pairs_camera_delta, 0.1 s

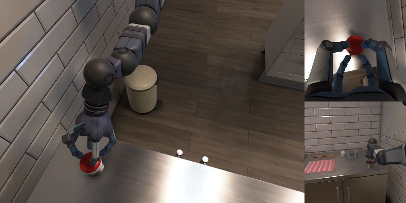R -176 149 582, -22 85 48, -34 -53 78, 45, tips 0 -30 147, 30 0 146, 0 30 146, -30 0 147. Base. Camera 643, -2 -55 -83

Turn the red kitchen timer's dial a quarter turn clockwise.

position x=-3 y=-1 z=+0 rotation rx=-0.5 ry=-4.1 rz=-6.9 grip=+1 thumb thumb_x=+0 thumb_y=+0 thumb_z=+0 index index_x=+0 index_y=+0 index_z=+0 middle middle_x=+0 middle_y=+0 middle_z=+0 ring ring_x=+0 ring_y=+0 ring_z=+0 | base forward=+0 left=+0 turn_left=+0.0
